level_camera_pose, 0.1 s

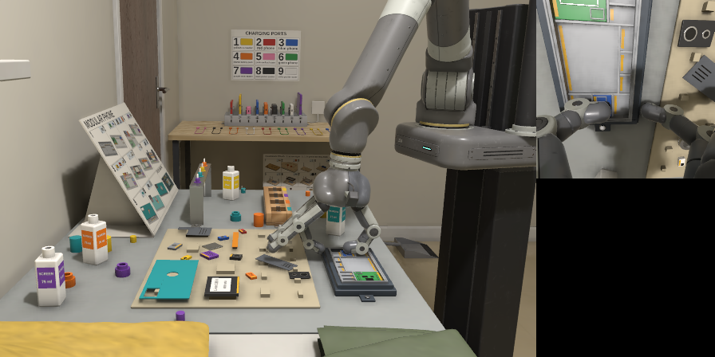R 138 387 1022, -8 100 0, -100 -8 -3, 36, tips 0 -30 154, 30 125 157, 0 29 160, -30 122 159. Camera 407, 0 23 97, 100 -2 0
R535597505492600500400492497036t500500500i500500500m500500500r500500500

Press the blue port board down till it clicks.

R534601505492600500400492497037t500498504r500503497
